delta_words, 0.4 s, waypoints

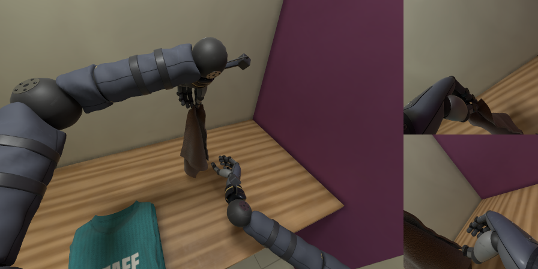R 66 511 411, -62 24 74, 76 -1 65, 28, tips 15 25 124, 21 69 126, 4 69 125, -13 69 122, -28 71 109. L -20 274 465, -5 99 13, 37 14 -92, 0, tips 18 -40 124, 22 -51 126, 3 -47 126, -13 -47 122, -28 -49 109. Base. Head 0 41. Camera 702, 0 66 75, 100 0 0

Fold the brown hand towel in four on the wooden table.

R left 12 down 3 away 11 tipaway 0 close 1t500500500m500500500r500500500l500500500 L right 0 tipaway 0t502462478i496525487m502512492r500500500l500500500 B500500500
